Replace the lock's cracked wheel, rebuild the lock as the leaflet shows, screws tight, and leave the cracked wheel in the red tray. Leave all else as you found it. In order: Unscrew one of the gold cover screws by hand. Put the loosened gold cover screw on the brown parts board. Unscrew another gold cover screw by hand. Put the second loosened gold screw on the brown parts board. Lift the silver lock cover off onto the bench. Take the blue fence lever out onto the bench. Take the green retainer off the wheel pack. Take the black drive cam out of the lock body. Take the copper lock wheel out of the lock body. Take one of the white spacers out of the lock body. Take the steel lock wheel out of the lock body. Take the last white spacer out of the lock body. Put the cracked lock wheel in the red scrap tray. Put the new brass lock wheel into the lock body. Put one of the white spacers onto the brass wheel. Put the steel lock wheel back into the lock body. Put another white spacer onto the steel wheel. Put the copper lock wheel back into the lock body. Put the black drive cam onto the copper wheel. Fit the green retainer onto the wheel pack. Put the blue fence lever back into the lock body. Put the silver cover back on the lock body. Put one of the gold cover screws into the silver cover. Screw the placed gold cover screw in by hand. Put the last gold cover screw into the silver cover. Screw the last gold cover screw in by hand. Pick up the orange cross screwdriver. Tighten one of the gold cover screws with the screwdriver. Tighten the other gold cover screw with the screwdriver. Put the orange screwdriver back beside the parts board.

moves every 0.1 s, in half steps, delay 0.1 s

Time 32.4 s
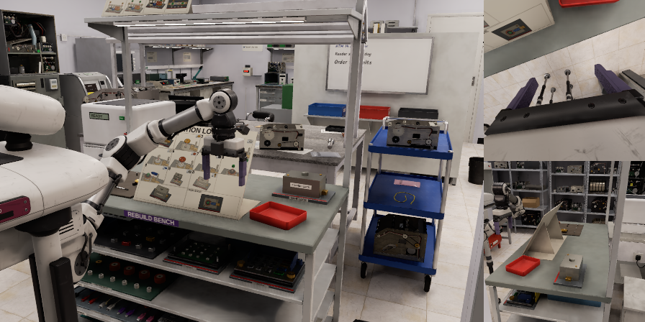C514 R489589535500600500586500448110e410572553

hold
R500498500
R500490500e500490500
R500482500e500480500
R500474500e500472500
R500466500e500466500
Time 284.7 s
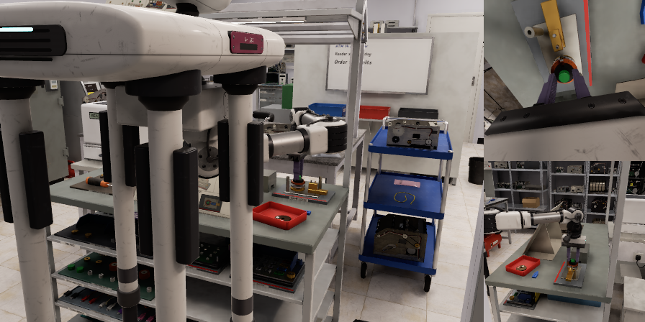C514 R556611619500600500456500410031e562553530

R500466500
R499460497e498474499
R500464485
R500476465
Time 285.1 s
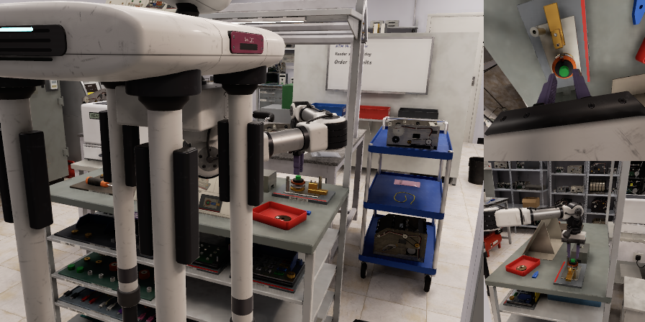C514 R556604619500600500456500410031e562549530

R502494433
R501512402e526504404
R501534377e525510377
R501552367e518526368
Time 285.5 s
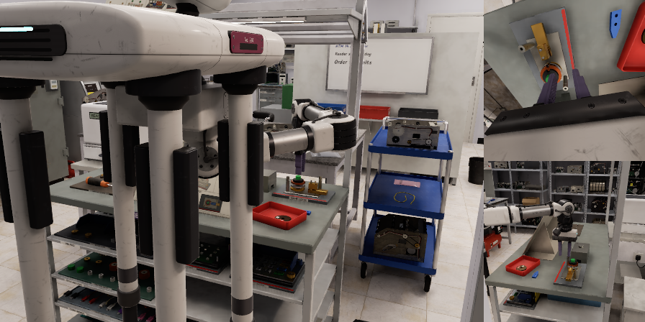C514 R556602605500600500456500410031e566548516

R501560371e508532376
R500560388e498528392
R500544419e494518421
R498524451
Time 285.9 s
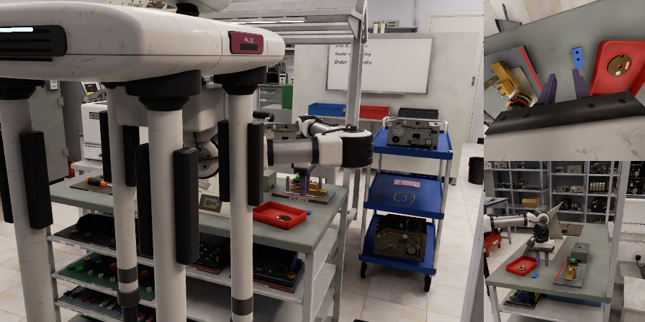C514 R555614578501600500456501410031e568554489

R499510478
hold
hold
R500500500
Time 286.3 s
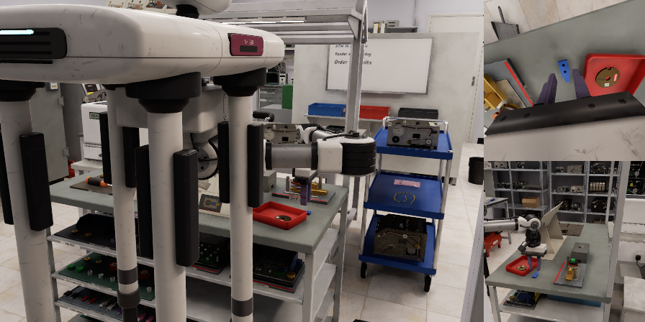C514 R555617571500600500456500410031e567555482

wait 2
R500508500500498500500e501500498
R500518500e501500498
R500530500
R499538502
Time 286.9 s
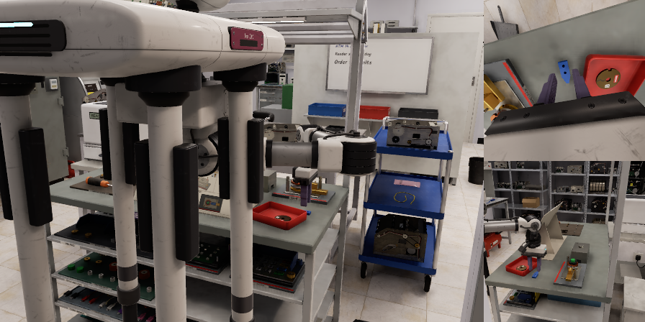C514 R555619571500600500457500410031e567555483

R499530502
R500520500
R500512500
R500506500500500500469
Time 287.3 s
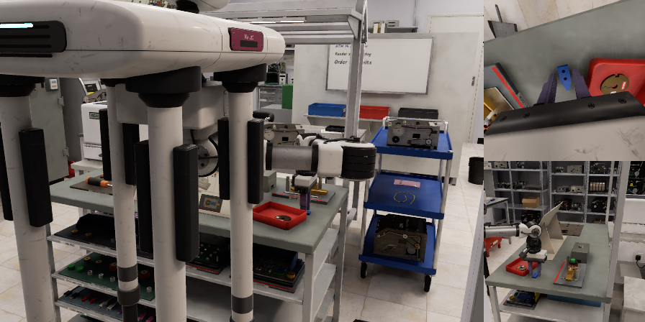C514 R555626572500600500457500410031e567558483

hold
hold
hold
hold
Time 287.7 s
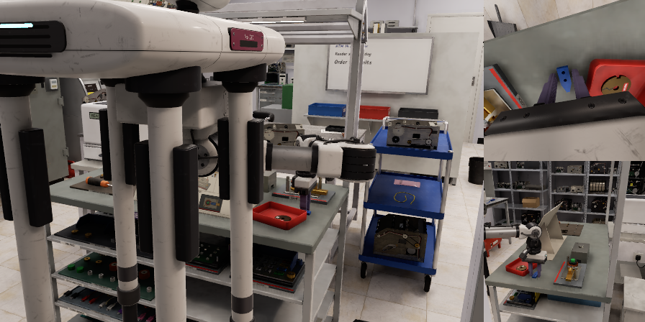C514 R555626571500600500457500410023e567559483

hold
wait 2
R500486500
R499470502
R503450512
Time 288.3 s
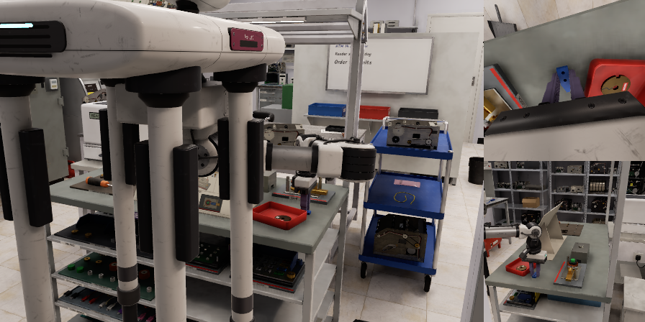C514 R555625572500600500457500410019e567558483

R510434531e504468526
R519428559e505458553
R527430585e504464579
R534444605e500474603
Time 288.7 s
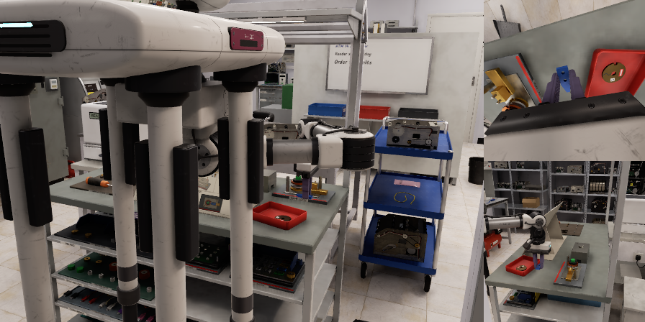C514 R557612578500600500457500410019e568552489

R536462615e494484611
R534482610e487492606
R531496597e484500589
R523506570e486506566
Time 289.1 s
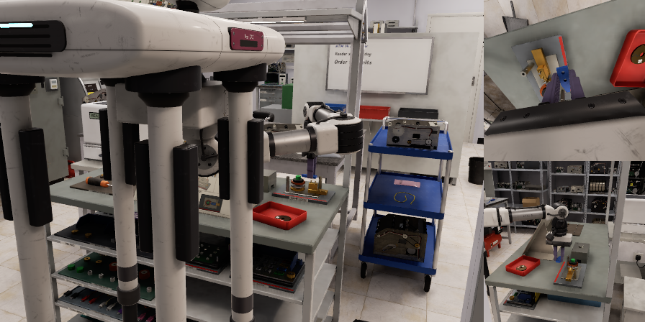C514 R565603602499600499457499410019e566548513

R514512542e491508535
R507522519e496512518
R502528505e500516504
R503524499e502514496
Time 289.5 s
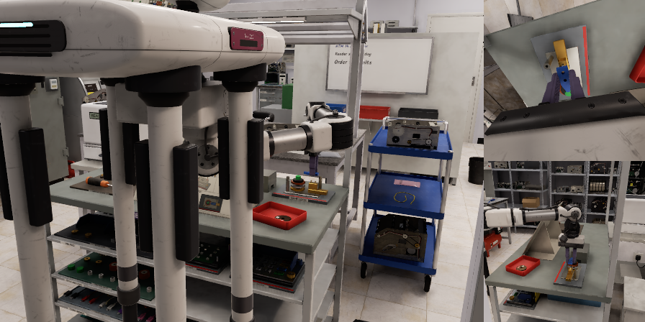C514 R568605613500600500457500410019e564549523

R501516498e501504498
hold
hold
hold
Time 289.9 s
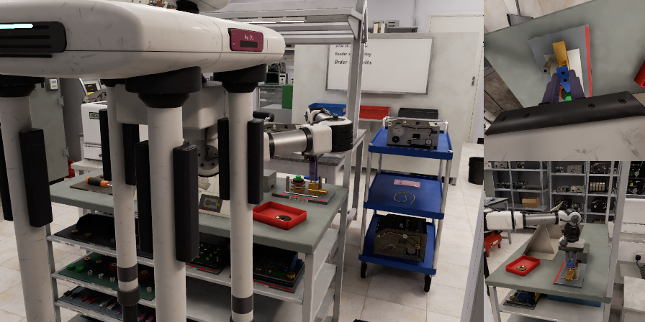C514 R569609613500600500457500410019e564551523

R500502500
R500504500
R500506500
R500508500
R500508500
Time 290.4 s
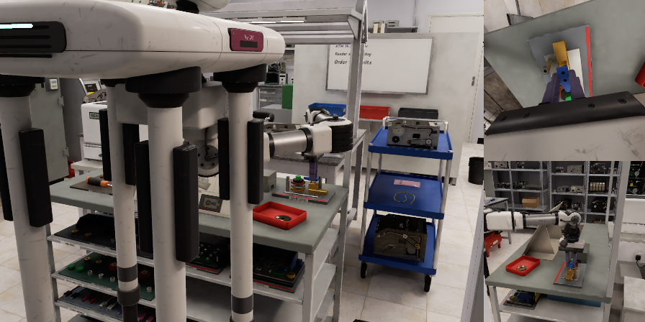C514 R569610613500600500457500410019e564551523

R500508500
hold
R500502500
hold
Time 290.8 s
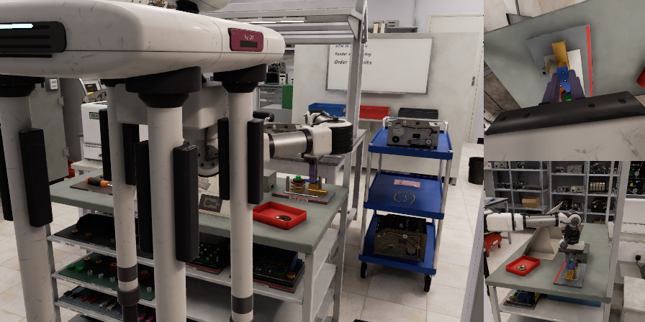C514 R569612613500600500457500410019e564552523

hold
R500502500
R500504500
hold
R502502501
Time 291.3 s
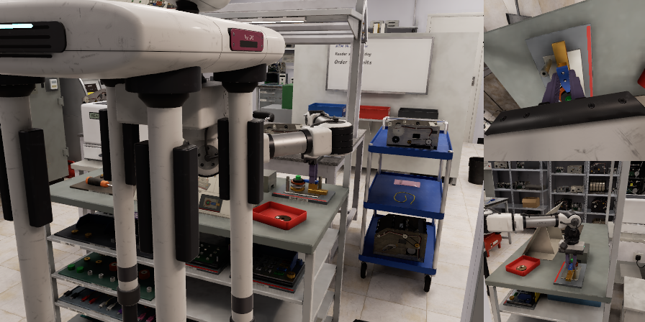C514 R569612613500600500457500410019e564553523

hold
R500502500500502500512
hold
hold
hold
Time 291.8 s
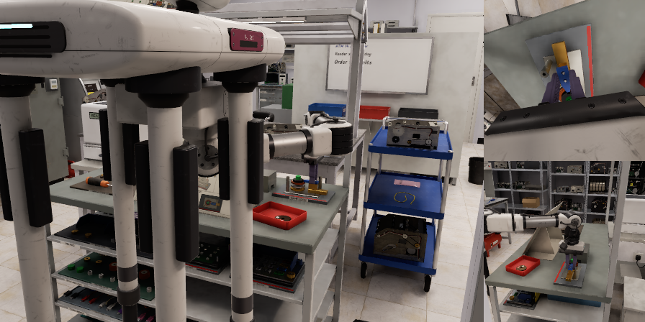C514 R569613613500600500456500410026e564553523

hold
hold
R500490500
R500476500
R500462500
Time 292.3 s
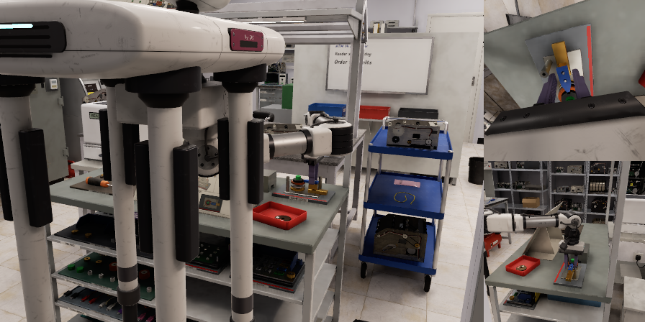C514 R569612613500600500456500410031e564553523

R497456501500500500511
R486460507
R471470515e493480515
R445486530e489486530
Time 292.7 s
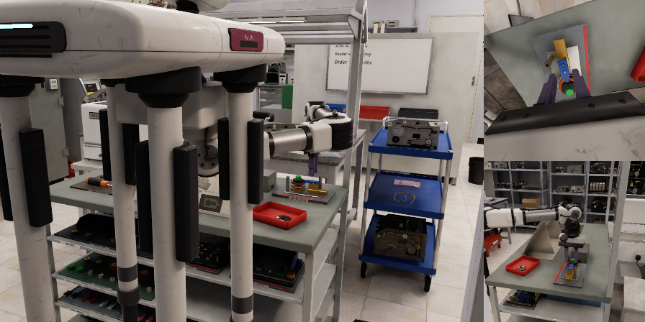C514 R568603613500600500456500410031e564549524

R418498544e483494543
R400504556e475498559
R391504562e468500571
R385504564502500501500e463500573
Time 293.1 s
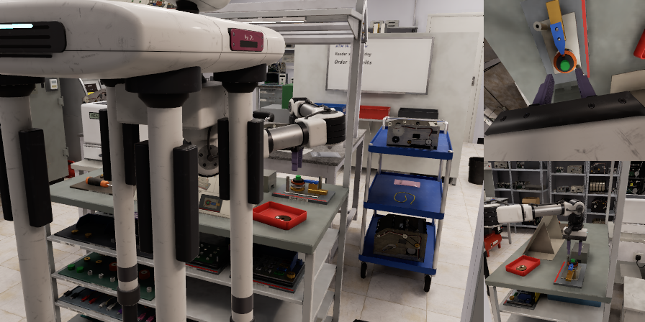C514 R551602622500600500456500410042e560547533

R386506563e457502575
R395506558e454504572
R410504549e456506563
R436502535e467504544
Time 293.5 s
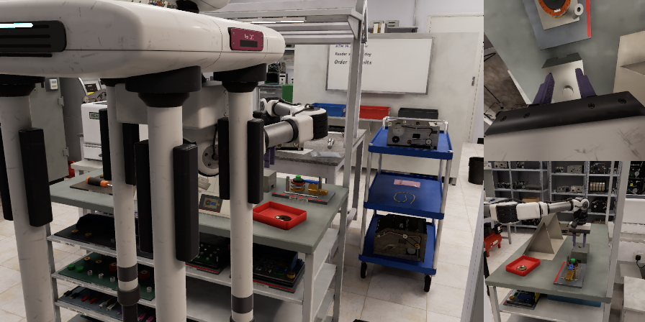C514 R527603636500600500456500410042e551547550

R460502521e480502526
R482502510e491500511
R495500502
hold
